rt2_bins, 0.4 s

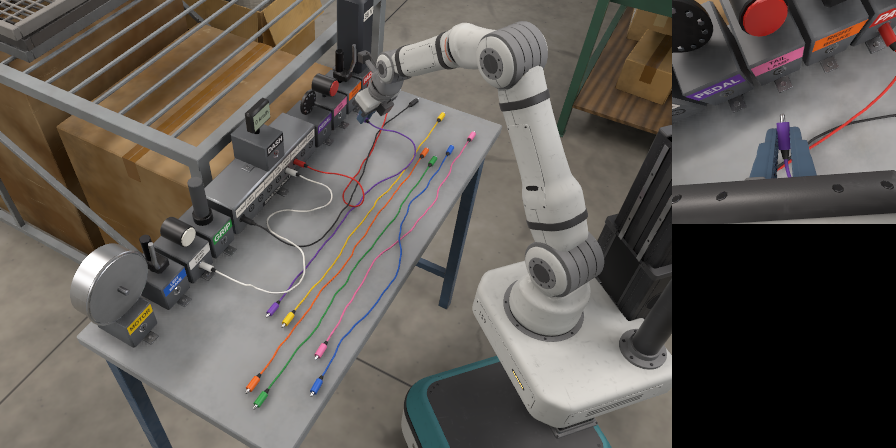R 240 -620 923, 16 -39 -91, -92 -39 0, 12. Base. Camera 711 588 1956, -21 -63 -75, -95 31 0

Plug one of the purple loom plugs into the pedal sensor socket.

0 164 137 109 128 129 174 254 128 128 128
